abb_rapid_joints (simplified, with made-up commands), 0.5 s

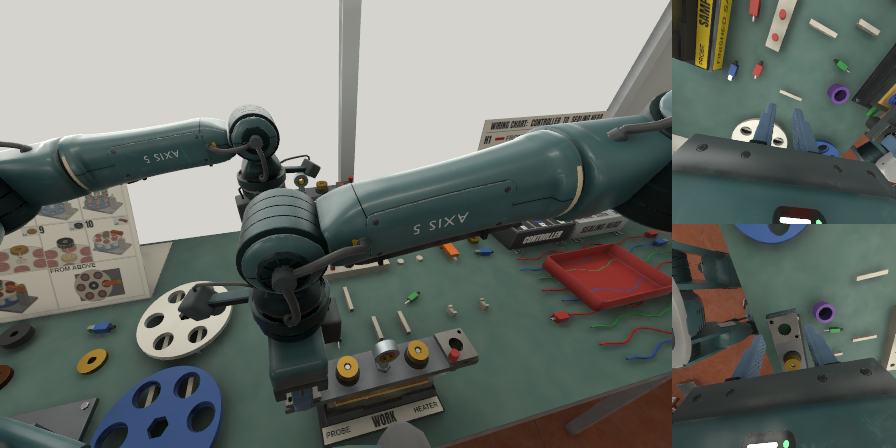R joints 107 -3 -94 111 -76 78 -4, 252 95 146, -1 3 -100, 90 44 1, 55. L joints 96 49 -88 107 -84 95 5, 441 203 159, 1 0 -100, -81 -59 0, 23. Torso joints 400. Base. Camera 114 19 482, 78 17 -60, 22 -98 0
T_ROB_R: MoveAbsJ [107.2,-3.1,-94.2,110.8,-75.8,77.9,-3.9], v10, fine, tool0;
T_ROB_R: g_MoveTo 55.4;
T_ROB_L: MoveAbsJ [96.2,48.9,-88.2,107.5,-84.5,94.5,4.9], v10, fine, tool0;
T_ROB_L: g_MoveTo 23.4;
Set_torso [399.7];
Set_base [0.0,0.0,0.0];

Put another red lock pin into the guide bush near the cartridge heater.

T_ROB_R: MoveAbsJ [107.2,-3.1,-94.2,110.9,-75.8,77.8,-3.9], v150, fine, tool0;
T_ROB_L: MoveAbsJ [96.2,48.9,-88.2,107.5,-84.4,94.6,5.0], v150, fine, tool0;
Set_base [-8.5,36.4,3.9];
